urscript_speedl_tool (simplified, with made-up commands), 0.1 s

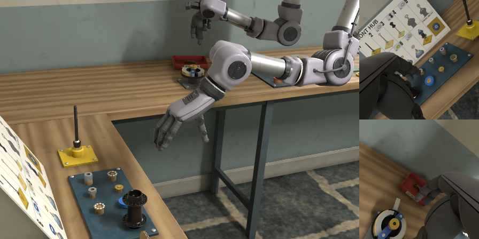R 95 544 1899, 0 100 0, -17 0 98, 73, tips 15 3 124, 25 91 125, 5 91 125, -11 40 66, -27 38 59. L 32 564 1078, 0 100 0, 98 0 22, 96, tips 15 12 123, 26 -105 124, 5 -106 125, -16 -106 122, -40 -102 103. Base. Camera 1524, 2 43 90, 100 -5 0

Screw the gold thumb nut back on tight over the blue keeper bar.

halt
